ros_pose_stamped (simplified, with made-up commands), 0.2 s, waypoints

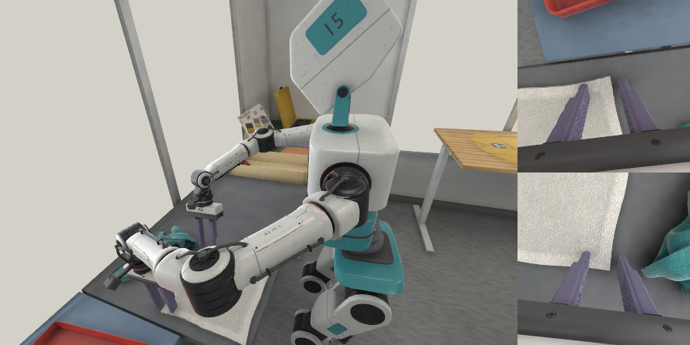R 504 132 25, -5 25 -97, 100 -6 -7, 41. L 515 375 23, -7 1 -100, 100 -6 -7, 44. Base. Camera 89 689 676, 29 -83 -47, -95 -29 -6
right_pose: {position: {x: 0.5038, y: 0.1322, z: 0.0249}, orientation: {x: -0.726, y: -0.676, z: -0.068, w: 0.108}}
right_gripper: {position: 0.0411}
left_pose: {position: {x: 0.5150, y: 0.3751, z: 0.0226}, orientation: {x: -0.728, y: -0.685, z: 0.022, w: 0.024}}
left_gripper: {position: 0.0442}
base: {forward: 0.0000, left: 0.0000, turn_left: 0.000}

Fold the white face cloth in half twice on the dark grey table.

right_pose: {position: {x: 0.5008, y: 0.1325, z: 0.0149}, orientation: {x: -0.726, y: -0.676, z: -0.068, w: 0.108}}
right_gripper: {position: 0.0141}
left_pose: {position: {x: 0.5120, y: 0.3743, z: 0.0126}, orientation: {x: -0.727, y: -0.685, z: 0.025, w: 0.028}}
left_gripper: {position: 0.0142}
